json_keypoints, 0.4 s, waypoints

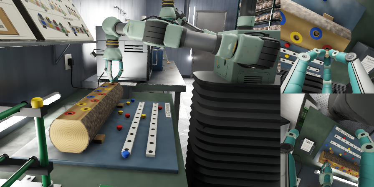R 362 -126 338, 0 0 -100, 0 100 0, 142, tips 0 -82 147, 71 41 147, -71 41 147. L 614 12 144, 0 0 -100, 80 -60 0, 8, tips 0 12 146, 11 -6 146, -9 -5 146. Base. Camera 392 957 331, 9 -96 -26, -100 -10 2
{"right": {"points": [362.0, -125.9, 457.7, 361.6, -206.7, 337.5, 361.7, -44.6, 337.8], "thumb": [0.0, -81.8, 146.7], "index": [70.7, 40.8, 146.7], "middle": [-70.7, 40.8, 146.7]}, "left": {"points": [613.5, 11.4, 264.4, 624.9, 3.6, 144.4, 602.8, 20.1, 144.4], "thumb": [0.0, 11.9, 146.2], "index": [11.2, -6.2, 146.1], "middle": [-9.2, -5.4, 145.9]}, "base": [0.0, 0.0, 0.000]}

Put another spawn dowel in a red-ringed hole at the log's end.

{"right": {"points": [362.3, -125.5, 457.6, 361.8, -206.5, 337.6, 361.9, -44.4, 337.6]}, "left": {"points": [613.2, 11.7, 250.5, 621.6, 6.2, 130.5, 605.5, 18.1, 130.5], "thumb": [0.0, 7.3, 143.6], "index": [4.4, -2.4, 142.5], "middle": [-3.0, -1.9, 142.5]}, "base": [0.1, 0.0, 0.000]}
